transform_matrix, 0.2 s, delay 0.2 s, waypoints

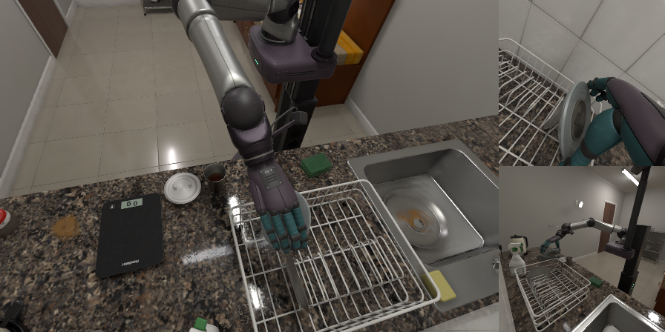R 262 667 227, -14 24 -96, -10 96 26, 96, tips 15 -21 118, 22 116 119, 4 112 121, -12 108 121, -28 106 101. Camera 405 824 679, -19 -55 -82, -97 25 6
matrix: -0.984 -0.102 -0.143 0.262 -0.135 0.960 0.244 0.667 0.112 0.259 -0.959 0.227; gripper: 0.096; thumb: 0.015 -0.021 0.118; index: 0.022 0.116 0.119; middle: 0.004 0.112 0.121; ring: -0.012 0.108 0.121; little: -0.028 0.106 0.101

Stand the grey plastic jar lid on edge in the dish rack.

matrix: -0.918 -0.044 -0.394 0.163 -0.154 0.955 0.254 0.709 0.365 0.294 -0.883 0.220; thumb: 0.015 -0.018 0.119; index: 0.020 0.103 0.124; middle: 0.004 0.111 0.121; ring: -0.012 0.109 0.121
